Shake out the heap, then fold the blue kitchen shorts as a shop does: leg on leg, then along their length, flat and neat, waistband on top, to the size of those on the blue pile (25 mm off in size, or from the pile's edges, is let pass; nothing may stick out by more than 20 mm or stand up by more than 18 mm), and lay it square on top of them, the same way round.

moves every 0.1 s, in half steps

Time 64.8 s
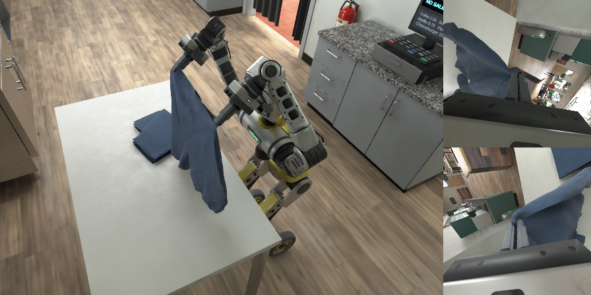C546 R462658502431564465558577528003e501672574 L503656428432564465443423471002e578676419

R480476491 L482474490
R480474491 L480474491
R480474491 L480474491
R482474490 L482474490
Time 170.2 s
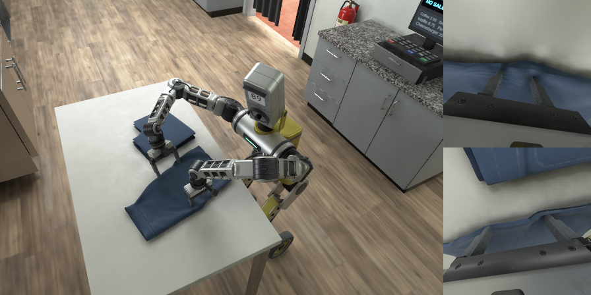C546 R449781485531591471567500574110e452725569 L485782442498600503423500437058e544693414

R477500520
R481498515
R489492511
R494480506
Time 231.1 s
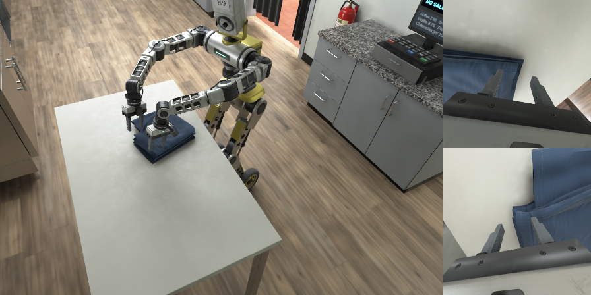C546 R403763536494596473565524572057e422702620 L433763504477597490430476433058e514698529

R519488537513484499500 L531488531506498489500
R524490541513484499500 L535490536506498489500
R524492541511482497500 L536494537506500489500
R522500540513482496500e488484517 L535498533506500489500
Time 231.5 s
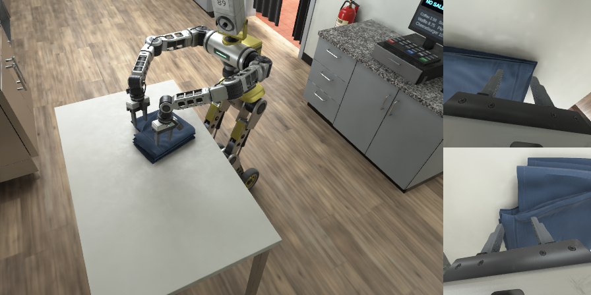C546 R408761545499598482555516582057e418699625 L441761512485599494429485431058e519693527

R519502537513484496500e491488514 L531502531506500489500
R518506536513484499500 L529506530506500492500
R518512536513484499500 L529510530507500490500
R515514533513484499500 L528514526507500490500
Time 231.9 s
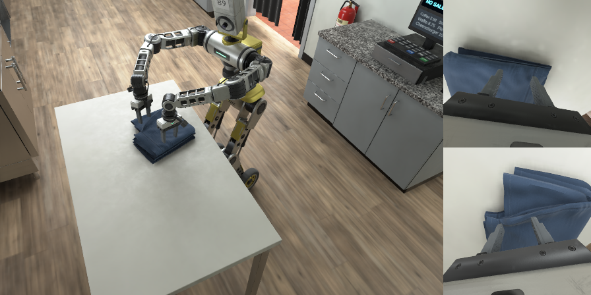C546 R412763553502600491545507589057e417697628 L447762518492600498428493431058e522692525

R512516527513484499500 L524518521507500490500
R508518517510486499500 L517518514506500492500
R506518511507490499500 L508518509506500494500
R501520504504494499500 L501520504
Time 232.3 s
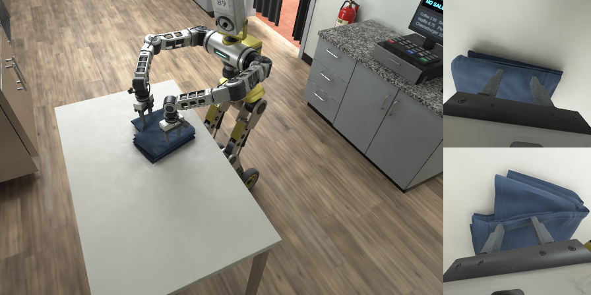C546 R413766556503600498536501593057e416699628 L451766521498600503428500431058e522694525

R500522500 L500522503
R500522500 L500524500
R500524500 L499522499
R500522500 L499520499
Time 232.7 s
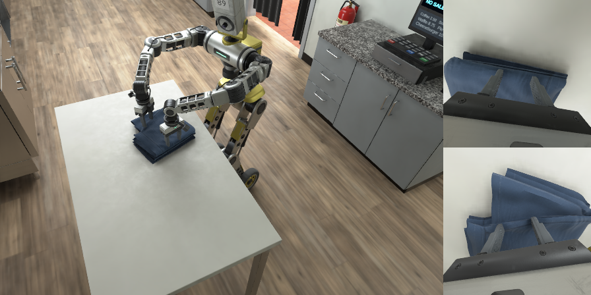C546 R413772556503600499536500593057e417701627 L450771521498600503428500431058e521696525

R500518500 L500518500
R500514500 L500514500
R500510500 L500510500
hold
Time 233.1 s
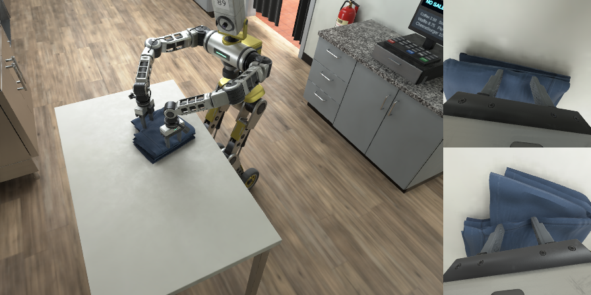C546 R413774556503600499536500593057e417703627 L450774521498600503428500431058e521698525

R500506500
hold
R500504500
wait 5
R500498500 L500496500
R500492500 L500490500
R500484500 L499482499
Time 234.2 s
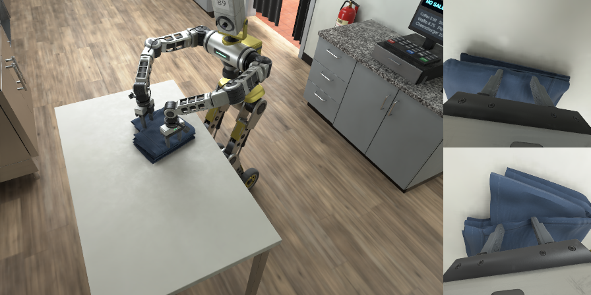C546 R413773556503600499535500593057e417702627 L451773521498600503428500431058e521697525

R500474500 L499474499
R500468500 L500466500
R500466500 L500466500
R499468499497504500500 L499470499499500501500
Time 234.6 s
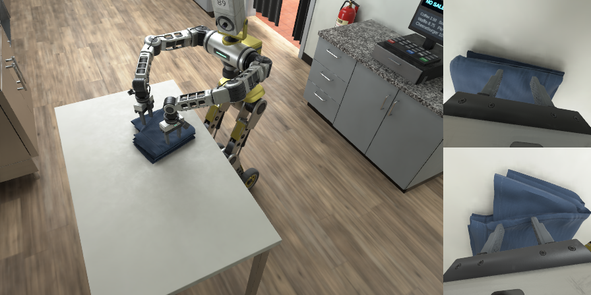C546 R413767556503600499535500593057e417699628 L451767521497600503428500431058e522694525

R499472496494508500500 L497474497497500503500
R497476489490514501500 L490476496496500507500
R496480482487520501500 L482478490493500510500
R495480474486522500500 L476482484491500511500
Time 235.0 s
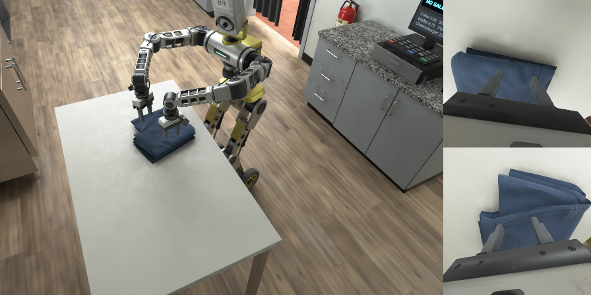C546 R413761554502600491545507589057e416697630 L448761520493600499428494431058e523691524

R492482469486522500500 L471484481493500513500
R492488469486520500500 L471486478494500511500
R493492473487516501500 L473490481494500508500e489492508
R495496480492512500500 L479496487496500507500
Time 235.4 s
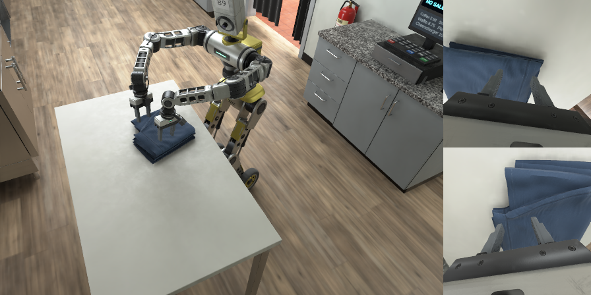C546 R411758547500598481558516580057e416696629 L442758516485599494429485431058e521690526

R496496484494508500500 L486498491
L494500494499500501500
hold
hold
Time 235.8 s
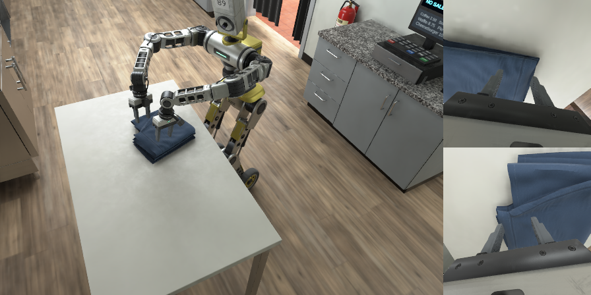C546 R410757545499598479561517578057e416696629 L440758514483598493429483431058e520690526

hold
R496502493499500501460 L496502496501500501460
R495506486497502500460 L490504493500500503460
R493510479497504500476 L483508488500502506473
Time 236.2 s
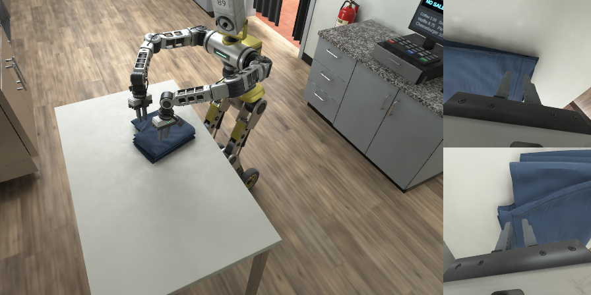C546 R410758544499597478561518577017e417697628 L439758514482598493430482431018e520691526

R490510473494506500500 L478512483500502508500
R488514467493508501500 L475516480501502510500
R485518464491510503500 L473518478501502510500
R488520467489510503500 L476520481500502511500
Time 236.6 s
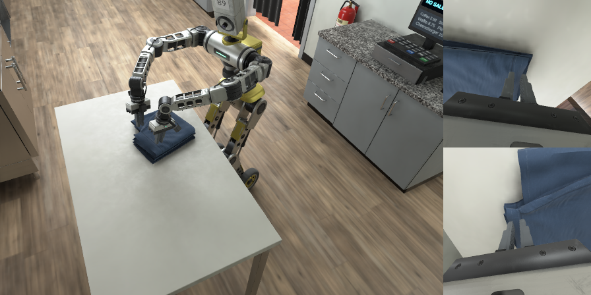C546 R407761537497596473565523572012e420700623 L434761509475597494430478432013e517696527

R492522474490508501500 L480520486500502511500
R493522484493506501500 L486522489501502510500
R494522491496506501500 L492524494501500507500
R496526496 L496526496
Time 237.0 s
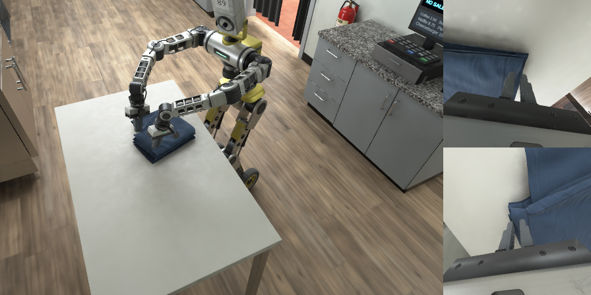C546 R405766533494595468569527567012e421704621 L431766507468595495431473433013e517700527

R497526497 L497526497499500501500
R497524497 L497524500
R499520499 L499520499
R500516500 L500516500
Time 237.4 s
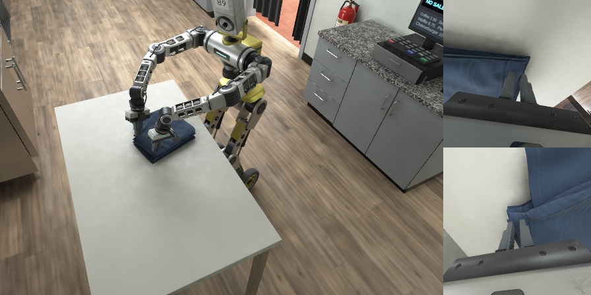C546 R405771533494595468569527567012e422707620 L430771507468594495431472433013e516703527

R500512500 L500512500
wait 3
R500502500
L501504499
R500504500
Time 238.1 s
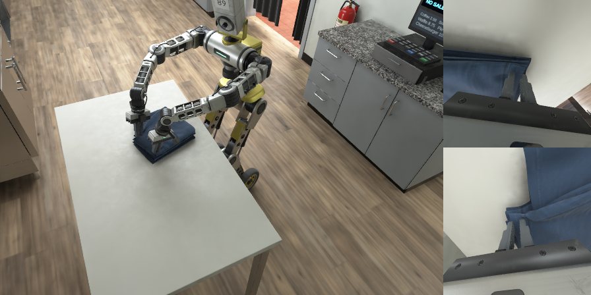C546 R405773533494594468569527567012e423707620 L430773507467594494431472433013e516704527

L500504500
R499504499 L499504499
hold
R497504497 L497504497
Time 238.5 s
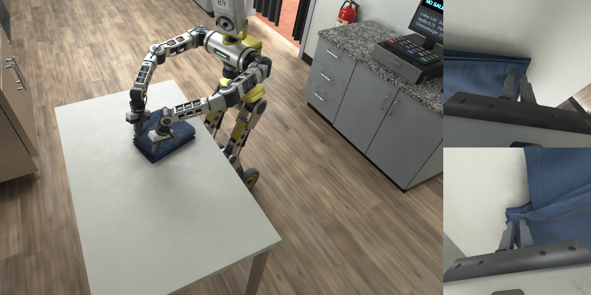C546 R405773533494594468569527567012e423708620 L430773507467594494431472433013e516704527

R494504494 L494504494
R493502493 L492504491
R493502493 L492504491
R494504494 L493504493
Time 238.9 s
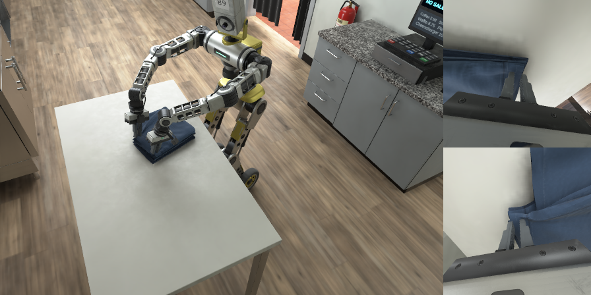C546 R404773531494595468569527567012e424708618 L429773505468594495431472433013e514705529

R496504496 L494504494
R496502496499500501500
hold
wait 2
R499500499 L499502499
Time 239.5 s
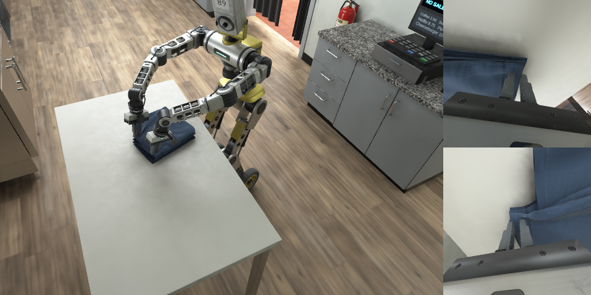C546 R403773531494594468569528567012e425709617 L428773505468594495431473433013e513706529

R499496499 L499498499
R499492499 L499492499
R499486499 L497486500
R500480500 L497480500
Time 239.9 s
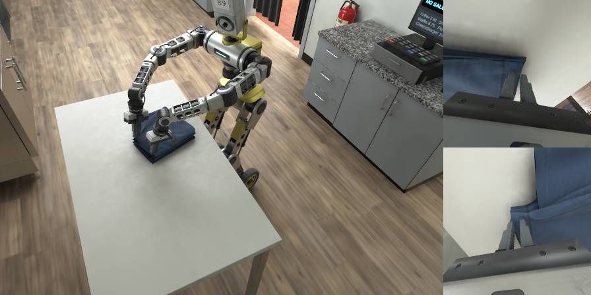C546 R403771531493594467569528567012e424708618 L428771505468594494431473433013e513705529

R500478500 L499478501
R500478500 L500476500
R500476500 L500476500
R500476500 L500478500
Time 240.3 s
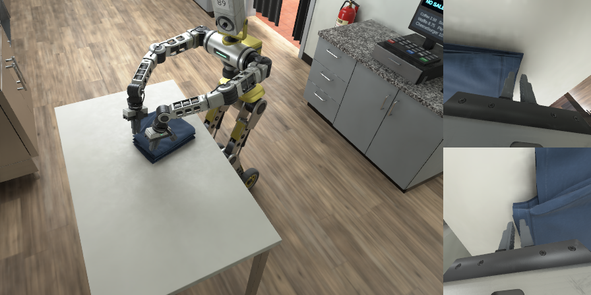C546 R403766531493594467569528567012e424705618 L428766505468594494431472433013e514702529

R503478503 L503480503
R514478514 L511478514501500501500
R525476529499500499500e470466538 L524476530
R538476544e463462553 L536476548
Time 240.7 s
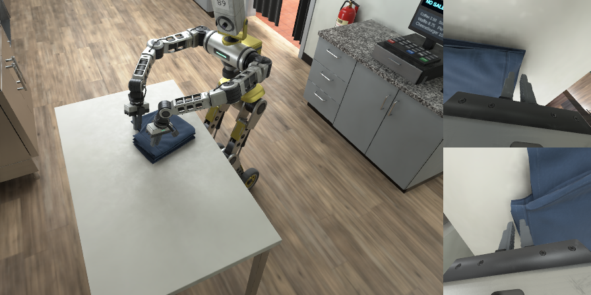C546 R406761534494594467569528567012e420700623 L431761508467594495431472433013e518698526

R549478559e461466563 L547478563
R556482566499498499500e465468562 L554482570503500500500
R559486566e474466559 L554486573
R556492563e481474549 L552492570501502501500
